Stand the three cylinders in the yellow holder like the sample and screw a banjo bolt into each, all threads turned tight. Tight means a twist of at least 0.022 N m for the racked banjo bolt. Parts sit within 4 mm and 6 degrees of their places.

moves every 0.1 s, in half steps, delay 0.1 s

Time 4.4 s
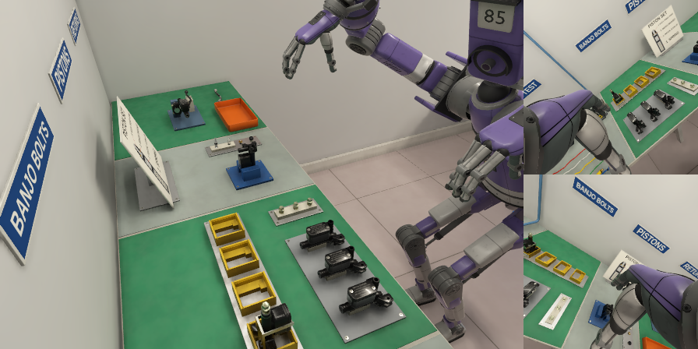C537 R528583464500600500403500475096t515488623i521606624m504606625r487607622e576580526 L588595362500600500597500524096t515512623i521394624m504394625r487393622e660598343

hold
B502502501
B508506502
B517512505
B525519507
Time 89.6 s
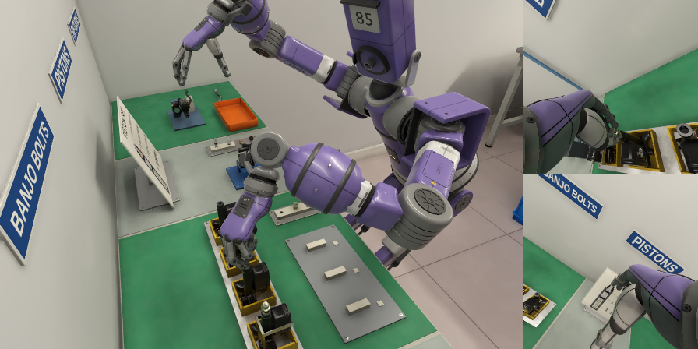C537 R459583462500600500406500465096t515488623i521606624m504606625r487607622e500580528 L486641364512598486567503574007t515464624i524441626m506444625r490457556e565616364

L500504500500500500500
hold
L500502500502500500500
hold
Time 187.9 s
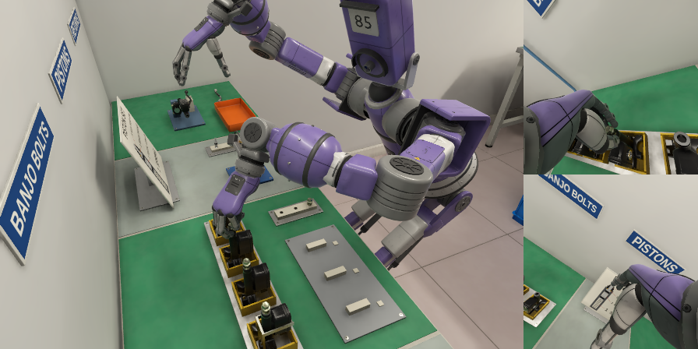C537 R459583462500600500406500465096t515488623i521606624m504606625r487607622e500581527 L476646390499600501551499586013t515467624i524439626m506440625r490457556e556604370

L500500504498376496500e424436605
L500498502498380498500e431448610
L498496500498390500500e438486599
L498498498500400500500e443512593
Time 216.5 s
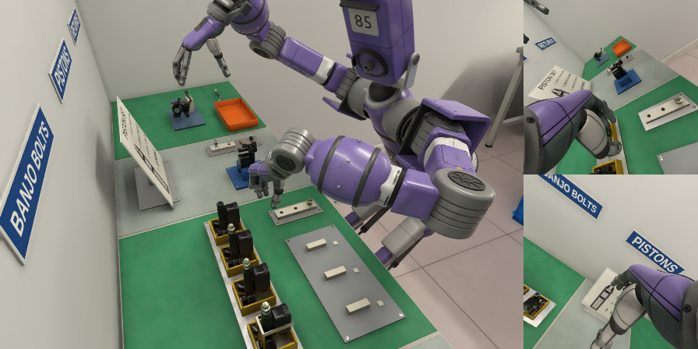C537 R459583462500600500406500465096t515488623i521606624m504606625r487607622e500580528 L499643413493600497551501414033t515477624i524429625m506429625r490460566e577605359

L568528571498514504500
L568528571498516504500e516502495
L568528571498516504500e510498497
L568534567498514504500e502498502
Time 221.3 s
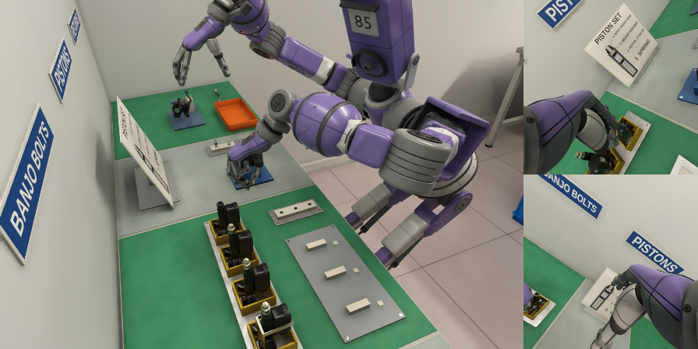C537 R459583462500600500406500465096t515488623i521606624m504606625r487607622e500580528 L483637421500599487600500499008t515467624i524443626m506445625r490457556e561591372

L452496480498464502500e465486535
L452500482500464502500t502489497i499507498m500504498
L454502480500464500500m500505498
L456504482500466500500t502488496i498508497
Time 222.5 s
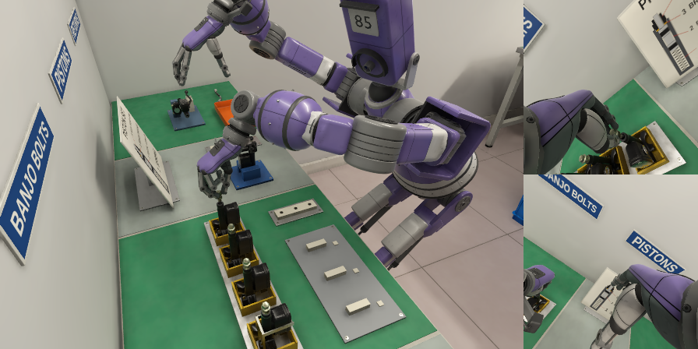C537 R459583462500600500406500465096t515488623i521606624m504606625r487607622e500580528 L467639414505599487591501542008t515467624i524443626m506445625r490457556e547590385

L498504496506500498500
L498502498504500498500
hold
L500500500
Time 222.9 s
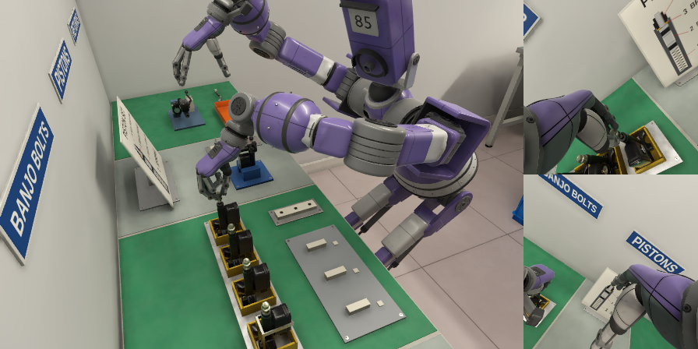C537 R459583462500600500406500465096t515488623i521606624m504606625r487607622e500580528 L466640414507599492591497542008t515467624i524443626m506445625r490457556e547591384

hold
Lt500487496m500504499
L500500500502500500500
L500502500506500498500
L500506498510500497500
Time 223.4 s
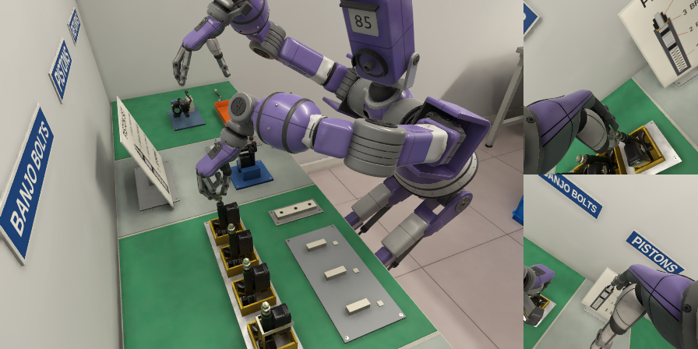C537 R459583462500600500406500465096t515488623i521606624m504606625r487607622e500580528 L466640414507599493591496541008t515467624i524443626m507445625r490457556e547591384

L500506498
L500504500498500500500
L500504502492500503500
L500504502492500503500
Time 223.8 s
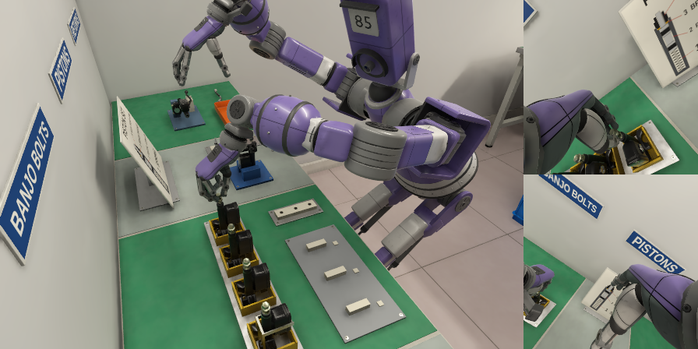C537 R459583462500600500406500465096t515488623i521606624m504606625r487607622e500580528 L466641414508600495591495541008t515467624i524443626m507445625r490457556e547592383

L500502502492500503500
L500504502490500503500
L500504500496500502500
L500506500
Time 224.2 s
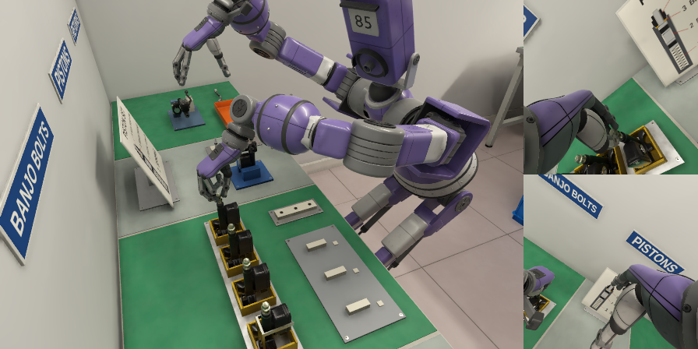C537 R459583462500600500406500465096t515488623i521606624m504606625r487607622e500580528 L466641414506599488591500542008t514467624i524443626m507445626r490457556e547591384

Lt502487496m499505497
hold
hold
L500502500
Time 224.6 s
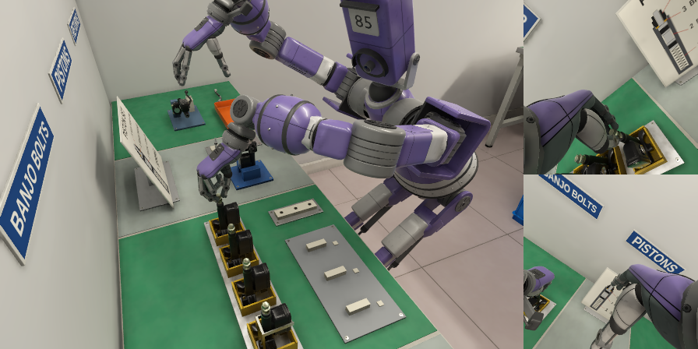C537 R459583462500600500406500465096t515488623i521606624m504606625r487607622e500580528 L466641414505599489591499542007t514467624i524444626m506445625r490457556e547592384

L500500498502500498500
L500496498504500496500
L500494498506500496500
L500492500e502492502
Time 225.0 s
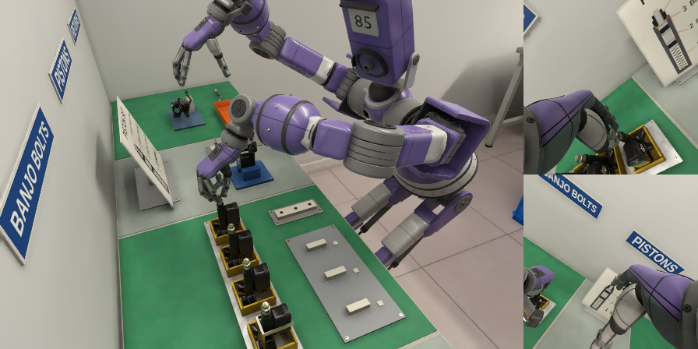C537 R459583462500600500406500465096t515488623i521606624m504606625r487607622e500580528 L466641414508599491591497542007t515467624i524443626m506445625r490457556e547592384

hold
L498496500
hold
hold
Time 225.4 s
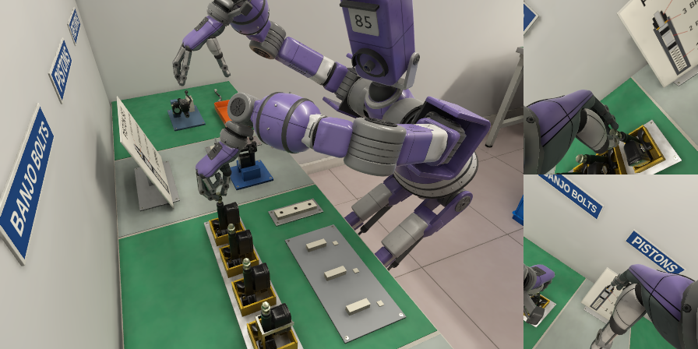C537 R459583462500600500406500465096t515488623i521606624m504606625r487607622e500580528 L466640414508599492591496541007t515467624i524443626m506445625r490457556e547591384

hold
L500502500506500501500
L500502498510500501500
L502504496506500501500
L500504500500500502500
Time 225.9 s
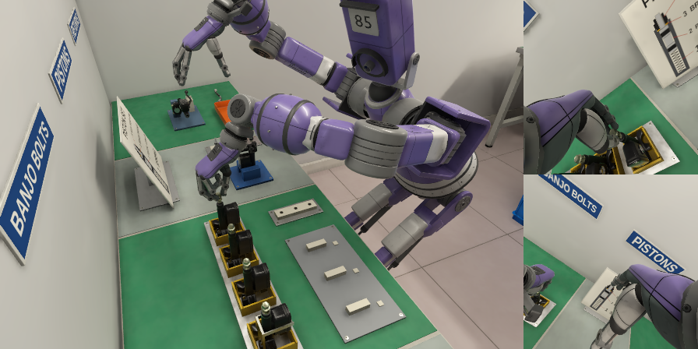C537 R459583462500600500406500465096t515488623i521606624m504606625r487607622e500580528 L466640414507600495591495541007t515467624i524443626m506445625r490457556e548592383

L500504502494500502500m500504499
L500502502490500505500
L500502502490500505500
L500504502492500503500
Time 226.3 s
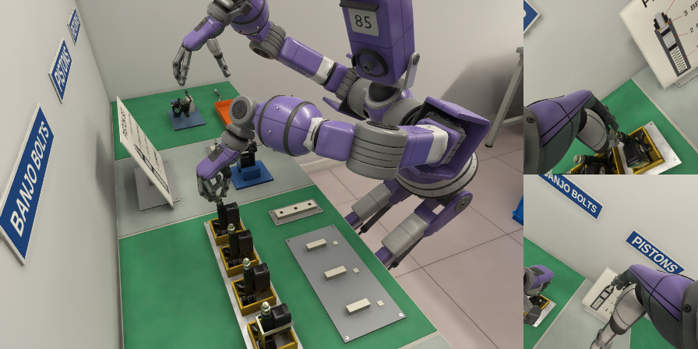C537 R459583462500600500406500465096t515488623i521606624m504606625r487607622e500580528 L466641414505600493591498541008t515467624i524443626m506445625r490457556e548592383

L500504502
L500506500500500500500
hold
hold
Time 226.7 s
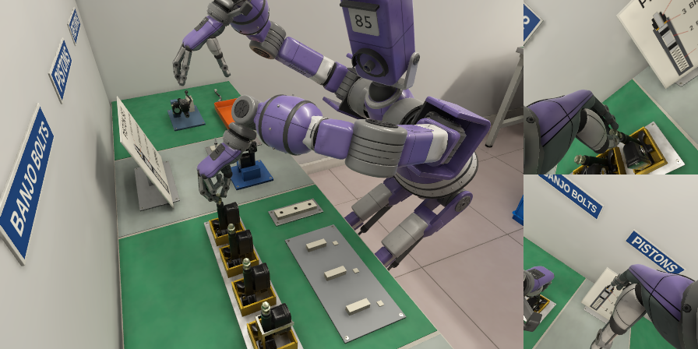C537 R459583462500600500406500465096t515488623i521606624m504606625r487607622e500580528 L466641414504599489591501541007t515467624i524444626m506445625r490457556e548591383

hold
L500502498
L500500498502500498500
L498496498503500494500
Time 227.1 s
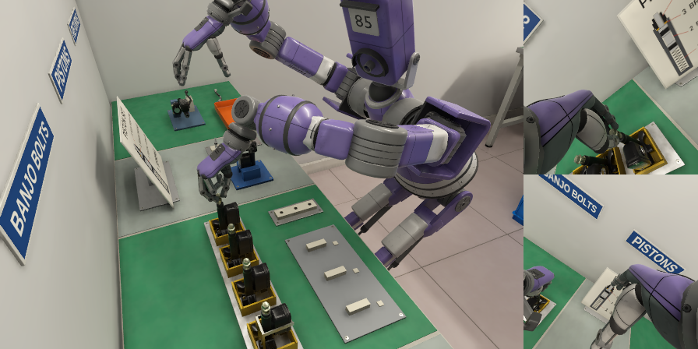C537 R459583462500600500406500465096t515488623i521606624m504606625r487607622e500580528 L466641414504599490591501541007t515467624i524443626m506445625r490457556e548591383

L498494498505500492500
L498494500503500494500
L500496500
L500496500
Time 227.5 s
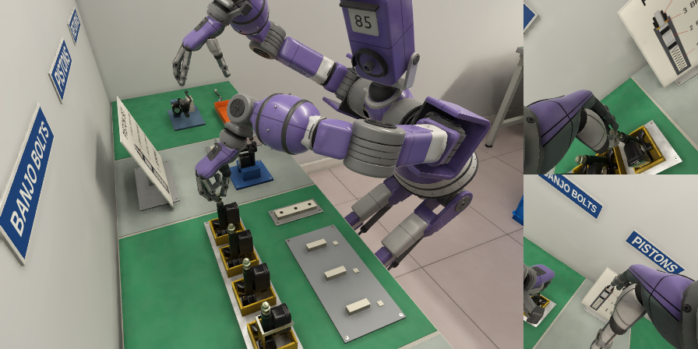C537 R459583462500600500406500465096t515488623i521606624m504606625r487607622e500580528 L466640414508599492591496541008t515467624i524443626m506445626r490457556e547591384

hold
hold
hold
L500502500504500498500
L500504498508500497500
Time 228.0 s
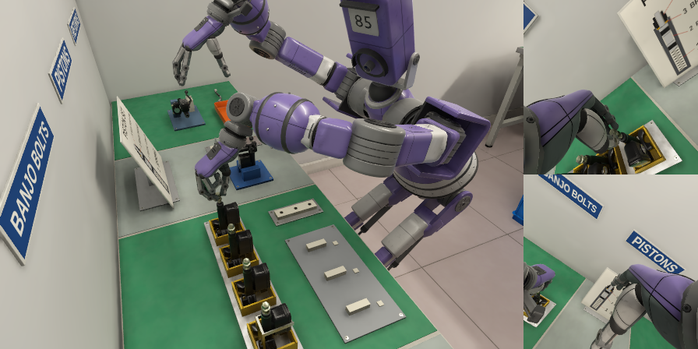C537 R459583462500600500406500465096t515488623i521606624m504606625r487607622e500580528 L466640414508599492591495541008t515467624i524443626m506445626r490457556e547591384

L500504498504500498500
L500504500496500500500
L500504502492500503500
L500504502492500505500
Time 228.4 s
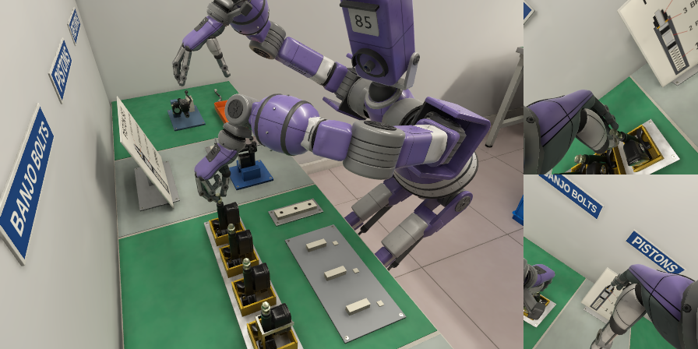C537 R459583461500600500406500465096t515488623i521606624m504606625r487607622e500580528 L466641414510599495591493541008t515467624i524443626m506445626r490457556e547592384

L500504502490500505500
L500504502492500503500
hold
L500502500
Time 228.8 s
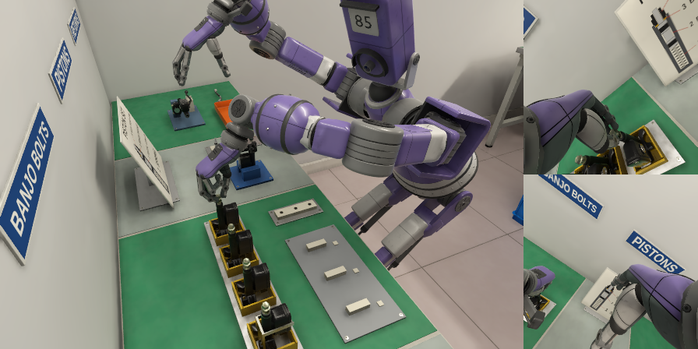C537 R459583462500600500406500465096t515488623i521606624m504606625r487607622e500580528 L466642414507599488591499541007t515467624i524443626m506445625r490457556e546591385

L502504498502500500500
hold
L500502500
hold
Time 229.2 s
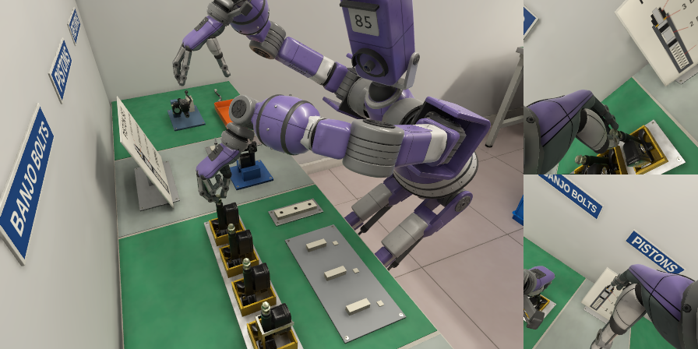C537 R459583462500600500406500465096t515488623i521606624m504606625r487607622e500580528 L466642414507599488591499541007t515467624i524443626m506446625r490457556e547592384

L500502500500502498500
L502502500500522498500e513498487
L502502502500546500500
L504502500502578500500
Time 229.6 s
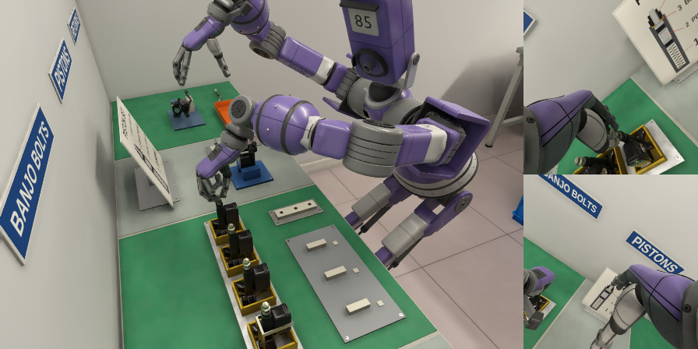C537 R459583462500600500406500465096t515488623i521606624m504606625r487607622e500580528 L466642414507599488593498536007t515467624i524443626m506446625r490457556e547591384

L504504502502602500500
L504502500502608500500e531542457
L502502500502604500500
L502502498502598500500
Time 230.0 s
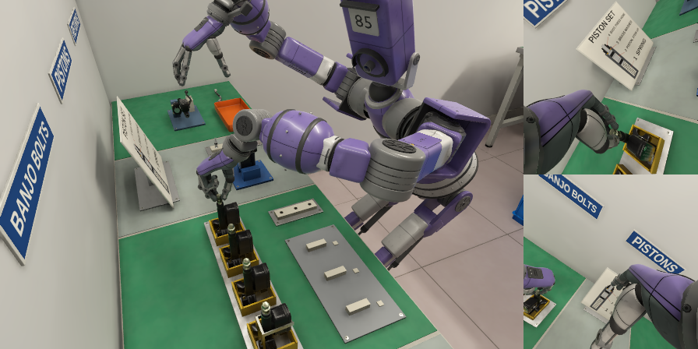C537 R459583461500600500406500465096t515488623i521606624m504606625r487607622e500581528 L467642414498599487595498470007t515467624i524443626m506446625r490457556e554598374

L502502498502600500500e471568508
L502502498502584500500
L500502500502544500500
L500502500
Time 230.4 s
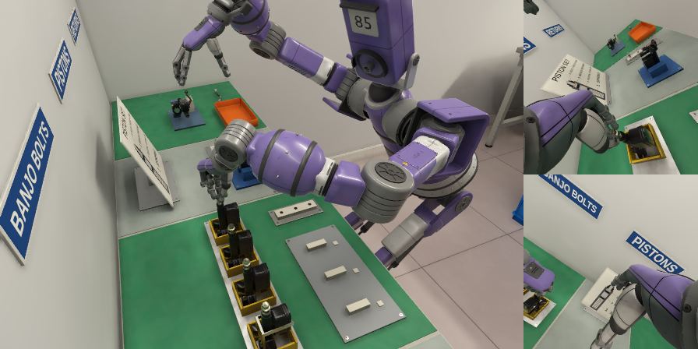C537 R459583461500600500406500465096t515488623i521606624m504606625r487607622e500581528 L467642414490599492554499416007t515467624i524443626m506446625r490457556e550610375

hold
hold
L500502500500496500500t500493498i499505498m500502499
L500502500500494500500t500499500i500501500m500501500
